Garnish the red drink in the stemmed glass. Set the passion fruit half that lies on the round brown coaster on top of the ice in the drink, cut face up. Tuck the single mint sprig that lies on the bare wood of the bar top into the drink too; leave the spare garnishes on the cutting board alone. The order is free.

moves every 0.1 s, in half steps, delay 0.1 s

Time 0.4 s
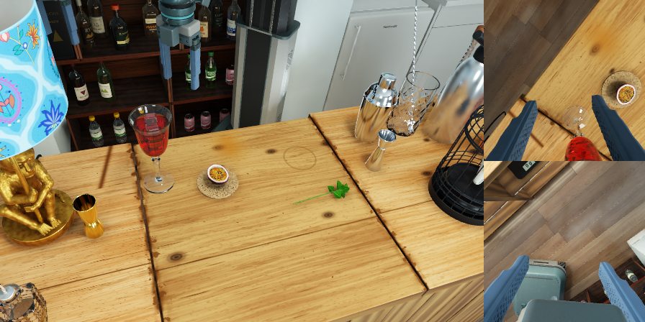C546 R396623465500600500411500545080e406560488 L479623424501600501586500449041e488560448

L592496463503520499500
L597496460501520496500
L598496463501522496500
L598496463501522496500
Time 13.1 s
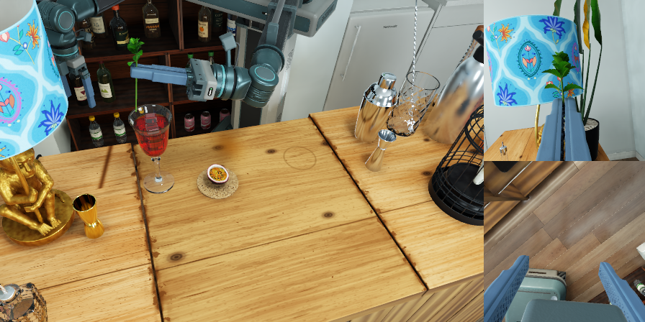C546 R396672465500600500411500545080e406609488 L456595393406477476475501597001e521609433

L499496502500500500500
hold
hold
L497510503503500493500
L491526501503500486500
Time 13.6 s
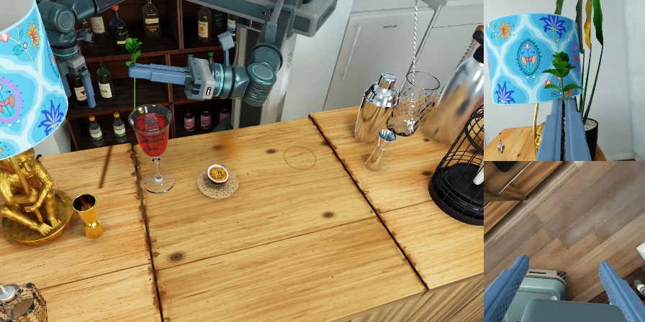C546 R396672465500600500411500545080e406609488 L455595393406478476475500597001e520609433

L487536499505500481500
L487540499505500481500
L489542500506500479500
L489542500504500478500
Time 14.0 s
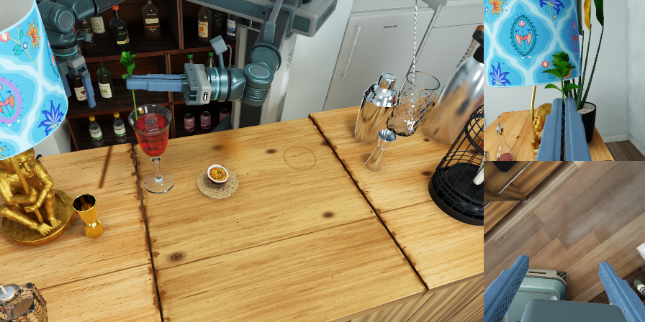C546 R396672465500600500411500545080e406609488 L453604393404491475475500597001e519609432

L489542500504500478500
L490540498505500481500
L492536499505500482500
L494530500504500484540
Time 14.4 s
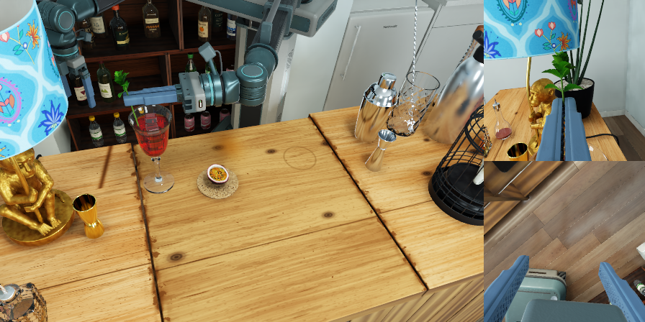C546 R396672465500600500411500545080e406609488 L451613392403506475475500597001e517609432

L497516503502500490540
L499502504501500496540
L501496503500500500540
L501496503500500500540
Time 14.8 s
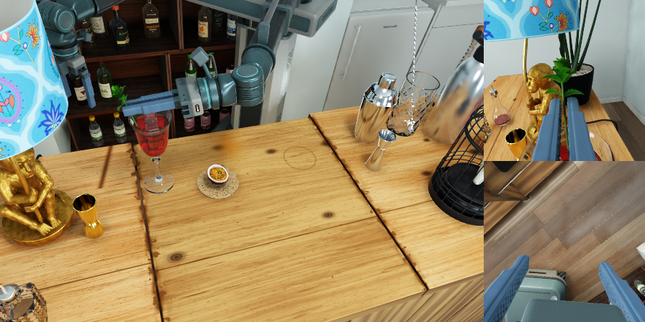C546 R396672465500600500411500545080e406609488 L450617392404512475475500597021e516609432

L501496503500500500530
hold
hold
hold
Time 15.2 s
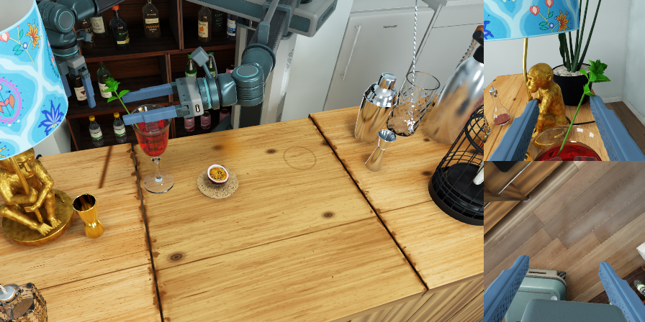C546 R396672465500600500411500545080e406609488 L450617392404512475475500597058e516609432

hold
hold
hold
L500494504
